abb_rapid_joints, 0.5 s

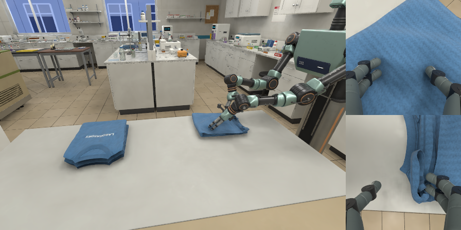R joints 24 -8 80 16 -110 8, 511 -91 840, -13 38 -92, 99 3 -13, 80, tips 0 -49 146, 12 48 147, -12 47 146. L joints 40 -12 46 12 -58 44, 710 33 826, 44 -37 -82, -72 -68 -8, 80, tips 0 49 146, 12 -48 147, -12 -48 147. Torso joints 736. Base. Camera 1102 918 1412, -12 -87 -48, -99 14 -1
T_ROB_R: MoveAbsJ [24.2,-8.3,79.7,15.9,-110.0,8.5], vmax, fine, tool0;
T_ROB_R: g_MoveTo 80.1;
T_ROB_R: Set_thumb [0.0,-49.4,145.6];
T_ROB_R: Set_index [11.5,48.1,146.6];
T_ROB_R: Set_middle [-11.5,47.5,146.2];
T_ROB_L: MoveAbsJ [40.1,-12.0,46.1,12.0,-57.7,43.5], vmax, fine, tool0;
T_ROB_L: g_MoveTo 80.2;
T_ROB_L: Set_thumb [0.0,49.3,145.5];
T_ROB_L: Set_index [11.5,-47.9,146.8];
T_ROB_L: Set_middle [-11.5,-48.0,146.6];
Set_torso [736.0];
Set_base [0.0,0.0,0.0];

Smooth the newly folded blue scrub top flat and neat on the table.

T_ROB_R: MoveAbsJ [19.9,-7.9,85.5,18.5,-111.6,9.3], vmax, fine, tool0;
T_ROB_R: g_MoveTo 79.4;
T_ROB_R: Set_index [11.5,47.9,146.7];
T_ROB_R: Set_middle [-11.5,46.1,146.3];
T_ROB_L: MoveAbsJ [40.4,-11.9,45.1,12.2,-57.3,43.4], vmax, fine, tool0;
T_ROB_L: g_MoveTo 79.5;
T_ROB_L: Set_thumb [0.0,49.4,145.6];
T_ROB_L: Set_index [11.5,-48.2,146.8];
T_ROB_L: Set_middle [-11.5,-48.0,146.2];
Set_base [-0.1,0.0,0.0];
